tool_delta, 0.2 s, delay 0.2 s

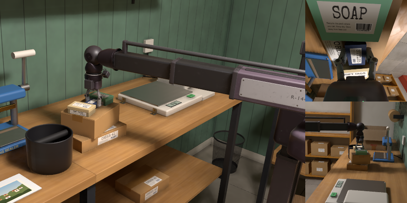R -197 535 1361, 0 100 0, 93 0 -38, 40. Camera 1581, 3 35 94, 100 -7 0

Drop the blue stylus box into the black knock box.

R500499492500500500498
